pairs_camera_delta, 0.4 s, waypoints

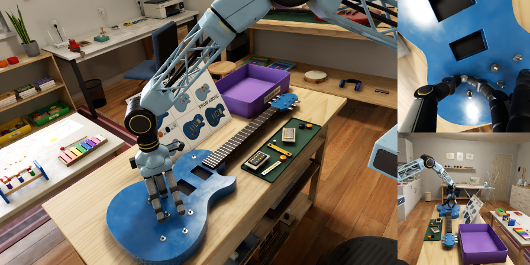R -122 182 869, 11 81 57, 37 50 -78, 12, tips 0 -18 175, 30 120 161, 0 17 178, -30 118 163. Camera 698, -12 -81 -57

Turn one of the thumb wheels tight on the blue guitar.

position x=+3 y=+5 z=+4 rotation rx=+5.2 ry=+38.3 rz=+26.7 grip=-12 thumb thumb_x=+0 thumb_y=+3 thumb_z=-1 index index_x=+0 index_y=-1 index_z=+1 middle middle_x=+0 middle_y=-7 middle_z=-2 ring ring_x=+0 ring_y=+2 ring_z=-1
